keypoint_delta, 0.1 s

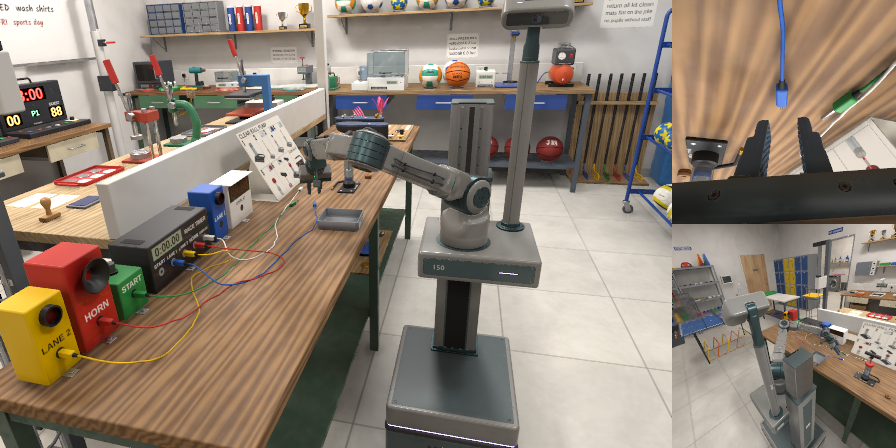R -101 546 1615, -10 83 54, -98 0 -18, 25. Base. Camera 618, -1 39 92, 100 4 0

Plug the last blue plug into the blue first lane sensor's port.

R499502501501500501501500502 B500500500
